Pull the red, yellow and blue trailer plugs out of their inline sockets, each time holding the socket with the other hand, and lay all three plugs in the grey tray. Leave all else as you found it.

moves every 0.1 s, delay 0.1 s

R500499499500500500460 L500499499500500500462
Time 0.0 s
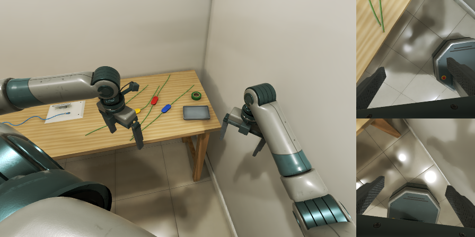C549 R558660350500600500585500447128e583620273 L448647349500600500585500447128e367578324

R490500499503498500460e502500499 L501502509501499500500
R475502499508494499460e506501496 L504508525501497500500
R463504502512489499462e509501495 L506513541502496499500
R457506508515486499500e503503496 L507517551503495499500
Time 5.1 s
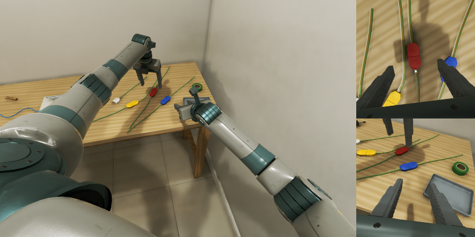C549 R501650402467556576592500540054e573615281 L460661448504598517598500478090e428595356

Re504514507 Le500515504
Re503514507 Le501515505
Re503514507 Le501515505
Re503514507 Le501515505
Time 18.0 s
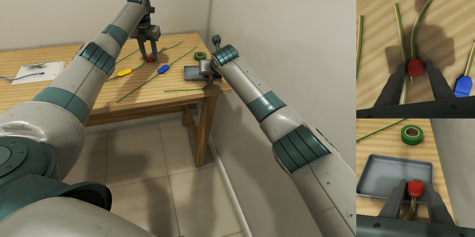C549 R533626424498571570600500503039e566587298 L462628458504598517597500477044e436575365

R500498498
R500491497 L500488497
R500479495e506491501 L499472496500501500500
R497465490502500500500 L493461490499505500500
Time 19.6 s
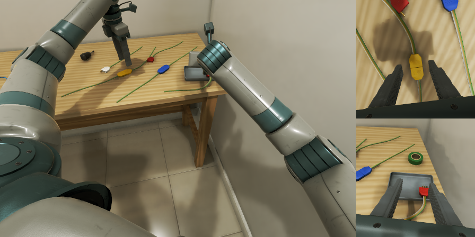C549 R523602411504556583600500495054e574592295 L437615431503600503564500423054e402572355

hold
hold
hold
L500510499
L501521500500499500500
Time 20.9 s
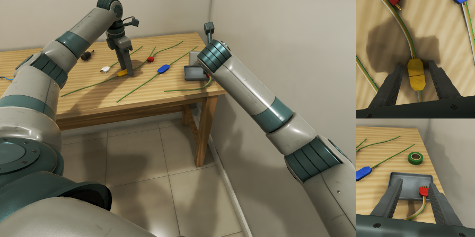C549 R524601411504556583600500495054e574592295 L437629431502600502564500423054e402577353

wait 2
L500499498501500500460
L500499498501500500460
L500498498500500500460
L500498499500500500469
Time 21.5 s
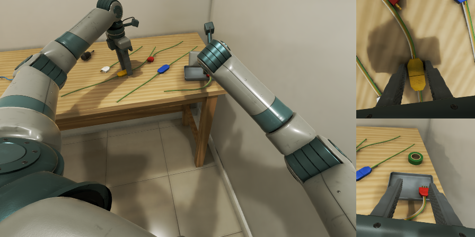C549 R524601411504556583600500495054e574592295 L437629431502600503564500423031e401578353

L501498499
hold
L501489498
L500472498
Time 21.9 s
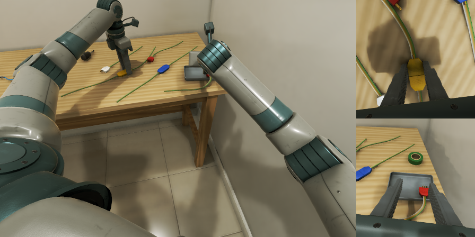C549 R524601411504556583600500495054e574592295 L437629431502600502564500423031e401578353

L502454499500499500500
L506442499500498500500e509474510
L520446498500494500500e513469513
L537460498500488500500e519469515
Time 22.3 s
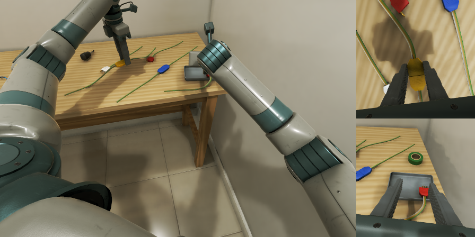C549 R524602411504556583600500495054e574592295 L440611431502600503567500425031e403569356

L553478498500483500500e528479516
L561493498500481500500e536492516
L565501498500480499500e539495516
L565505498500479499500e542500514
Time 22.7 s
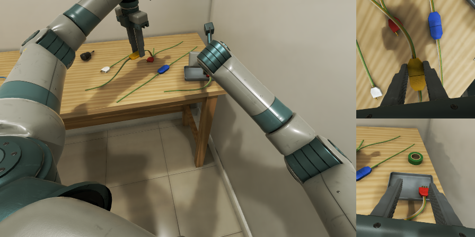C549 R524602411504556583600500495054e574592294 L457606431501600503580501440031e410564360

L565505498500479499500e546502513
L565505497500479499500e550505512
L565506498500480500500e553503510
L565506498500480500500e556503508
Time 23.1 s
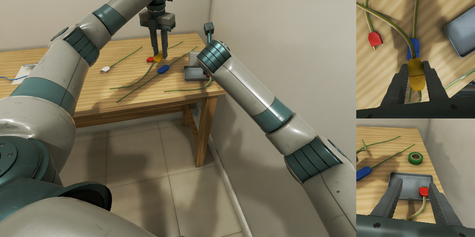C549 R523602411504556583600500495054e574592294 L481608431502600503593500463031e426564365

L565506498501480500500
L565505498501479500500
R494502504500498500500 L560504498501481500500
R485508514500495500500 L552504498501483500500
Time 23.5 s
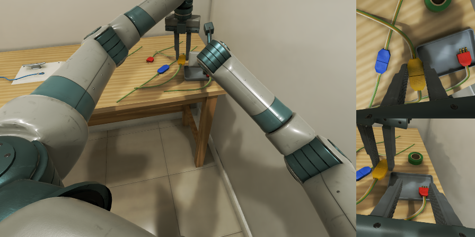C549 R523602411504556583600500495054e574592294 L504611432500600503599500488031e446565368

R480515523500494500500 L537503498501488500500
R483519529500495500500 L519501498
R490519528
R496515523
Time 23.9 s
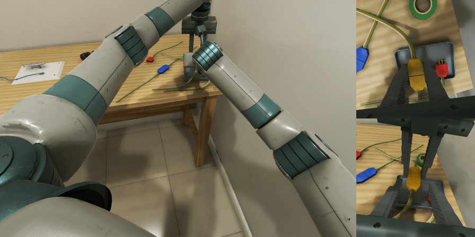C549 R517608420499556583600500501054e567590296 L516613431499600504600500502031e460564367

R499509515
R501504507
hold
hold
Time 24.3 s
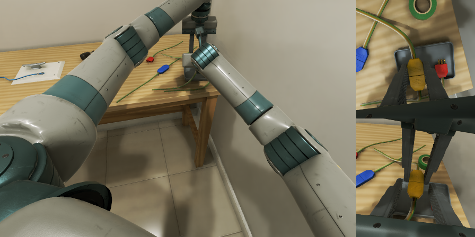C549 R517611426499556583600500502054e561588298 L516613431500600504600500502031e460564367

L500498498
hold
hold
hold
L499498499
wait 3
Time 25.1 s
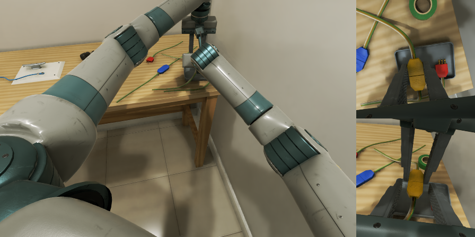C549 R516611426499556583600500502054e561588298 L516612432500600504600500502031e460564367

R500498498500500500460
R500498498500500500460
R500498498500500500460
hold
R501499497
R501499491e507502498
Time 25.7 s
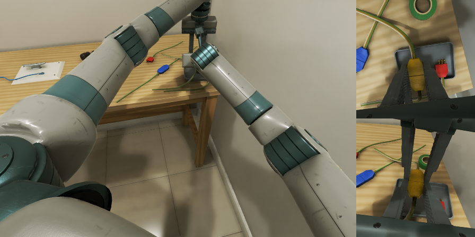C549 R516611425499556583600500502031e561588298 L516612432500600504600500502031e460564367

R501499484
R501499478
R500499474
R499499471499500500500 L498498505503499500500
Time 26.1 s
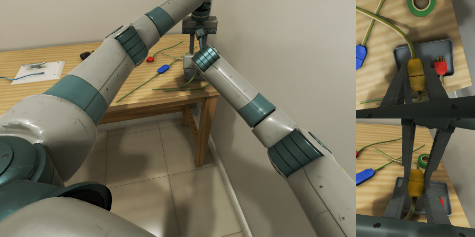C549 R517611423499555584600500502031e564590297 L517612430500600501600500501031e461564367

R500497476
R500498485
hold
R500499497
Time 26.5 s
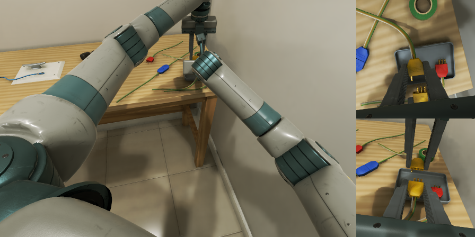C549 R517611415499556583600500502031e569594294 L516612432500600504600500502031e460564368

R500499498
hold
R500499499500499500500 L497498498500501500500
R499500503499497500500 L483499498500506500500
R498500508498495500500 L465500499500511500500
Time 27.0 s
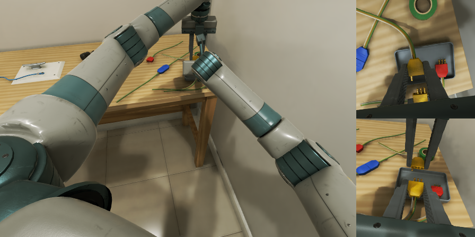C549 R517611414498556583600500502031e569595294 L516612432500600504600500502031e460564367

R496501514497492500500 L450501499500516500500
R494503517496490499500 L442502499500518500500e449505499
R494507518495489499500 L440502498500519500500e447502497
R495510517496490500500 L439502498499519500500
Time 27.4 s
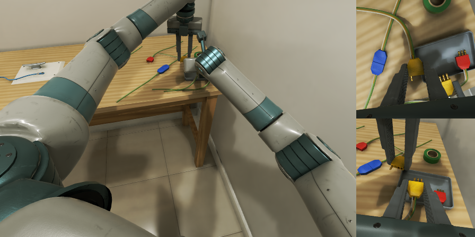C549 R515613419492559580599499511031e568590296 L501613432501600504599500484031e445567367

R497516512497492500500 L439501498499520500500
R498520507498495500500 L439501499500520500500
R500522502 L439501499500520500500
R500520499 L438502499500519500500
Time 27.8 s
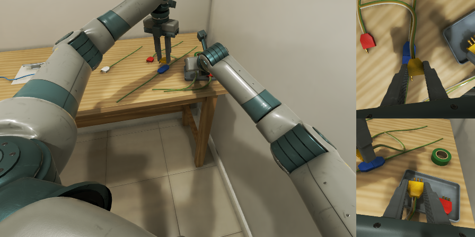C549 R514618425484563576598500521031e564586298 L478614431502600504592500460031e425567364

R500515498 L439501498500519500500
R500510498 L439502498500519501500
R500505498 L440504499500519501500
L442509499500519501500
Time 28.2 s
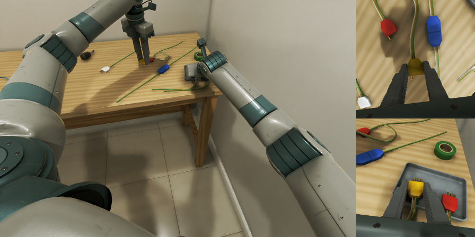C549 R514625425483563576598500522031e563589297 L456615431503600503579500439031e409567359

L455519499500515500500
L470528499500510500500
L485529499
R501499499 L494524499
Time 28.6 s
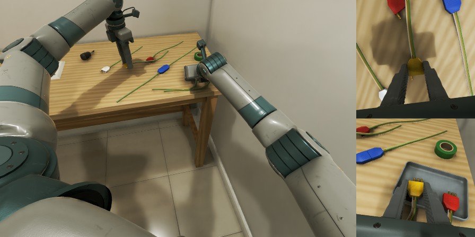C549 R514625425483563576598500522031e563589297 L439622431503600502566499425031e399567354

L499513498
L500505498
hold
hold
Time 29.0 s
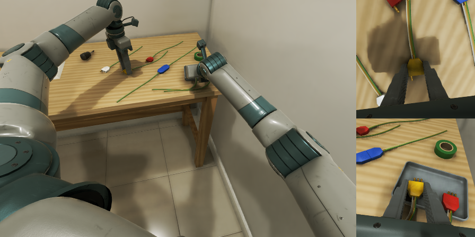C549 R514626425483563576598500522031e563589297 L437629431503600502565500424031e398570353

hold
hold
hold
L501498499
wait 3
R500499498500500500510 L501499499500500500513
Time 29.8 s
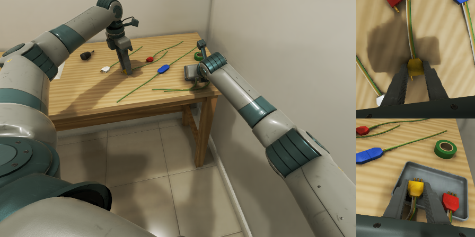C549 R514626425483563576598500522031e563589297 L437629431503600502565500424031e398570353

R500499498500500500508
hold
hold
L500498498
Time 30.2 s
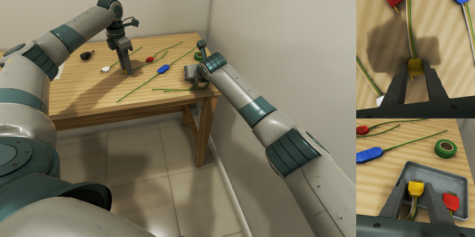C549 R514626425483563576598500522039e563589297 L438629431503600502565500424031e399570353

hold
hold
hold
R501491497 L501490499
R501478494 L502476499e504490504
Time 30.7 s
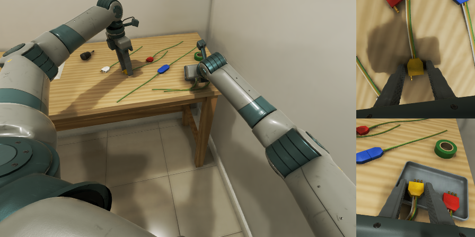C549 R514626425483563576598500522039e563589297 L437629431503600502565500424044e398570353

R500466486501502500500e513492501 L510465500500499500500
R497460476502504500500 L524463503500496501500
R494462466503508500515 L539471505500494501510
R491469458504510501500 L549483507499492501500
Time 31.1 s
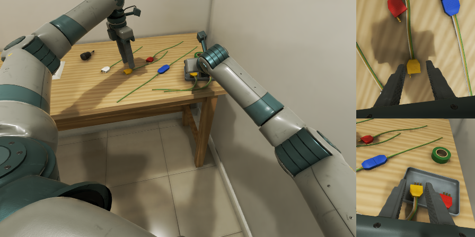C549 R514614420486562577598499519039e568588297 L443618432503600502567500426044e401566355

R490477454504513501500 L554492508499491501500
R488481452504513501500 L555497509499491501500
R489483455504513500500e495513495 L556498509500491501500
R491486461503511500500 L555499508500491501500
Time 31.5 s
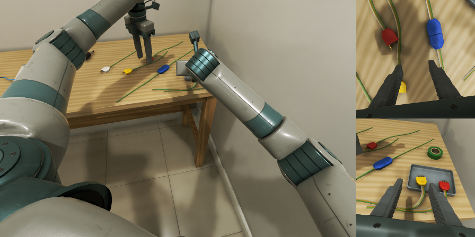C549 R509605401499557582600500502054e571595294 L464615437501600500576499435054e422565364

R494490472502508500500 L550499507500492501500
R497495484 L543498506500493501500
L530498504500495500500
L516498501
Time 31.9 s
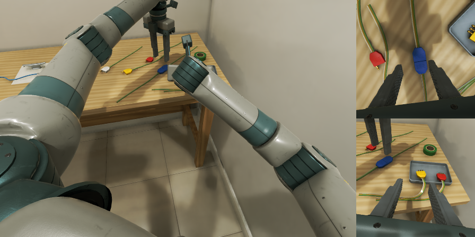C549 R508603394504556583600500495054e569597293 L479615439500600500581500441054e435564367

L505499499501499500500
hold
hold
hold
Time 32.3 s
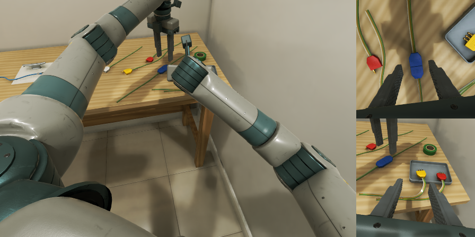C549 R507603394504556583600500495054e569597293 L482615440500600500582500442054e439564367

L500511499
L499522499
L499529498
L500527499
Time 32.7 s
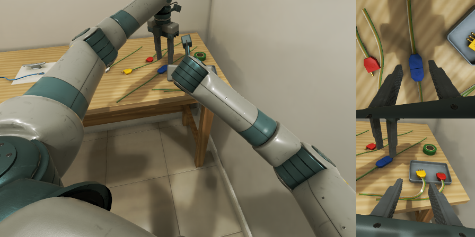C549 R507603394504556583600500495054e569597293 L481622440500600500582500443054e438567367

L500522498
L500515498
L500508498
hold
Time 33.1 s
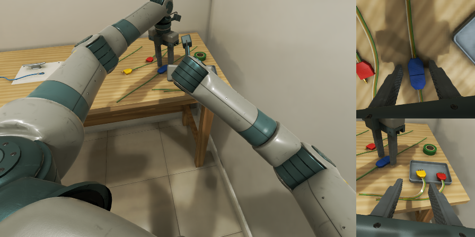C549 R507603394504556583600500495054e569597293 L481629440500600500582500442054e438571366

hold
hold
L500499498500500500460
L500499498500500500460
L500498498500500500460
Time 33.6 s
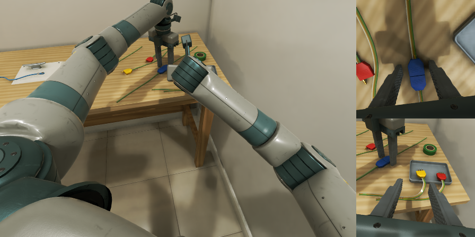C549 R507603394504556583600500495054e569597293 L481629440500600500582500443037e438571366

L500498498500500500490
L501496498500500500490
L501483498500500500490e503489502
L503468496500499500500
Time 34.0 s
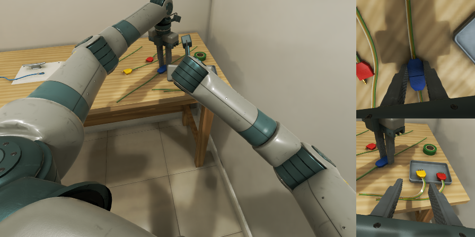C549 R507603394504556583600500495054e569597293 L481628440500600500582500442031e438570366

L510459489500494500500
L519461480500489500500
L527474473500484500500
L531486470500481500500
